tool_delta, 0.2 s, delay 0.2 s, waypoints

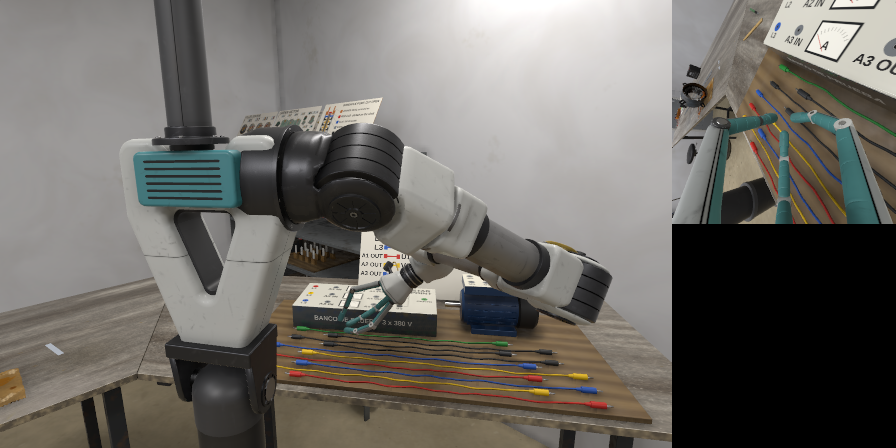R 14 478 975, -76 64 16, 63 77 -12, 24, tips 0 -18 200, 16 9 200, -16 10 200. Base. Camera 1461, -1 21 98, 100 3 0

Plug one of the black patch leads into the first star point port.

R498522518501501501499t500500500i501501500m499500500 B500499500
